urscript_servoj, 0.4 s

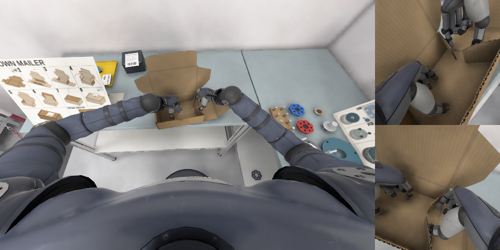R joints 23 33 -42 114 30 -66 50, 490 -71 901, -5 37 -93, 99 13 0, 27, tips 15 18 124, 15 76 125, 6 43 74, -10 40 66, -21 39 59. L joints 47 37 -76 110 29 -60 58, 475 44 867, -6 -13 -99, -93 37 0, 38, tips 15 -10 124, 15 -83 125, 6 -43 74, -10 -40 66, -21 -39 60. Torso joints 760. Base. Head -2 64. Camera 108 -2 1451, 44 -2 -90, -4 -100 0
servoj([0.4050, 0.5730, -0.7328, 1.9875, 0.5240, -1.1456, 0.8801]) # right
rq_move(183) # right
set_thumb([0.015, 0.018, 0.124]) # right
set_index([0.015, 0.076, 0.125]) # right
set_middle([0.006, 0.043, 0.074]) # right
set_ring([-0.010, 0.040, 0.066]) # right
set_little([-0.021, 0.039, 0.059]) # right
servoj([0.8164, 0.6422, -1.3307, 1.9264, 0.5003, -1.0432, 1.0052]) # left
rq_move(153) # left
set_thumb([0.015, -0.010, 0.124]) # left
set_index([0.015, -0.083, 0.125]) # left
set_middle([0.006, -0.043, 0.074]) # left
set_ring([-0.010, -0.040, 0.066]) # left
set_little([-0.021, -0.039, 0.060]) # left
set_torso([0.760])
set_base([0.000, 0.000, 0.0000])
set_head([-0.0417, 1.1182])

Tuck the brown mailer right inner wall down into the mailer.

servoj([0.4144, 0.5674, -0.7396, 1.9770, 0.5282, -1.1485, 0.8700]) # right
set_thumb([0.015, 0.018, 0.125]) # right
set_middle([0.006, 0.044, 0.074]) # right
servoj([0.7905, 0.6426, -1.3394, 1.9028, 0.4661, -1.0081, 1.0120]) # left
rq_move(196) # left
set_thumb([0.016, -0.025, 0.124]) # left
set_index([0.015, -0.075, 0.125]) # left
set_middle([0.006, -0.043, 0.075]) # left
set_torso([0.759])
set_base([0.000, 0.000, -0.0002])
